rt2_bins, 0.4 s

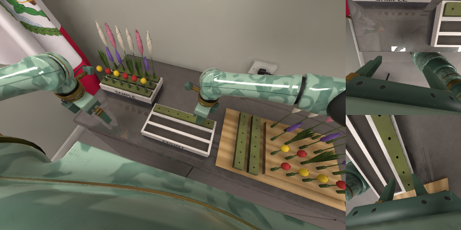R 427 -3 124, 0 0 -100, 99 -17 0, 44. L 276 373 202, 6 -2 -100, -24 -97 0, 110. Base. Camera 114 21 640, 48 16 -86, 31 -95 0

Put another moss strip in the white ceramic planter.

0 121 99 134 128 129 73 154 128 128 128 128 128 128 0 128 128 128
